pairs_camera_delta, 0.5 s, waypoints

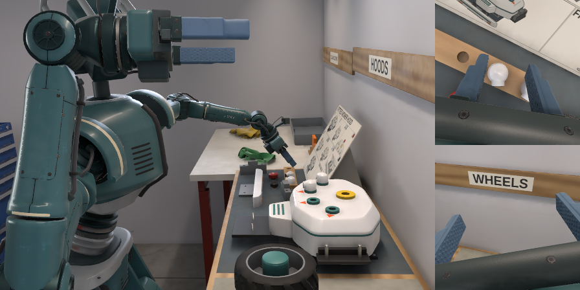R 17 -125 514, 100 -2 9, 9 -2 -100, 110. L 280 62 1600, 62 74 26, 13 23 -97, 46. Base. Camera 550, -7 -97 -24

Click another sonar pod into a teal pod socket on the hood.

R: position x=+0 y=+0 z=+0 | L: position x=+1 y=+8 z=+9 rotation rx=+0.2 ry=-0.1 rz=+0.2 | base forward=+0 left=+0 turn_left=+0.0
